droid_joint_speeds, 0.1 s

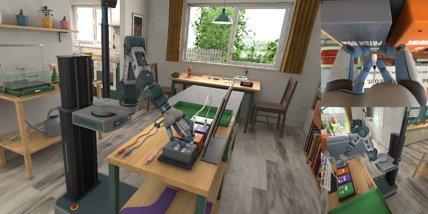R joints -10 49 11 132 -27 -1 -75, 650 -113 100, 71 2 -70, 48 71 51, 33, tips 0 -33 157, 33 0 158, 0 19 157, -19 0 157. Torso joints 570. Base. Camera 899 -949 517, -41 86 -31, 89 45 6

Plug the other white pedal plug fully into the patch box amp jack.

[0.00, 0.01, -0.01, 0.01, -0.01, 0.00, -0.01, 0.76, 0.000, 0.000, 0.000, 0.000, 0.000, 0.000, 0.000, 0.000, 0.000, 0.000, 0.000, 0.000, 0.000, 0.000, 0.000, 0.00]
